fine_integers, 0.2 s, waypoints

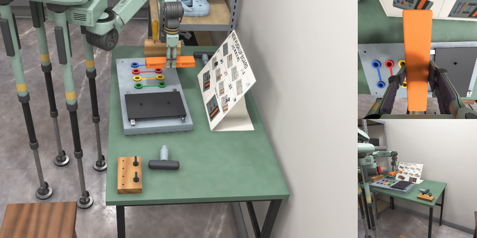R 542 -19 181, 0 1 -100, 31 -95 -1, 48. Base. Camera 786 -1621 1197, -9 76 -64, 98 16 6
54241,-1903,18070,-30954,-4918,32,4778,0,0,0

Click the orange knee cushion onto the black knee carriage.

53270,-7640,19089,-31009,-5042,89,4615,-1,-4,0
